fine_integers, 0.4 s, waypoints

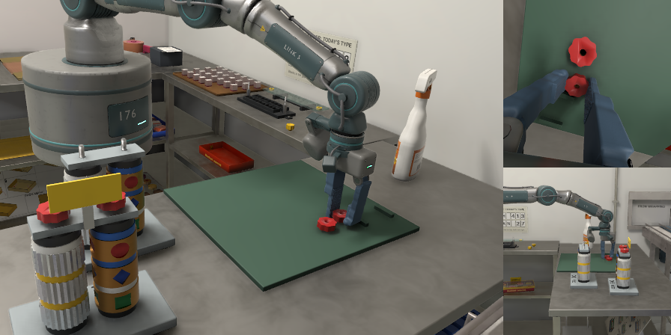R 798 -44 23, 0 0 -100, -96 27 0, 32. Camera 1083 -844 477, -48 78 -41, 83 55 7
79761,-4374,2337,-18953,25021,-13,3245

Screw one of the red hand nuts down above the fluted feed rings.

78951,-5165,5912,-18905,25183,-26,2164
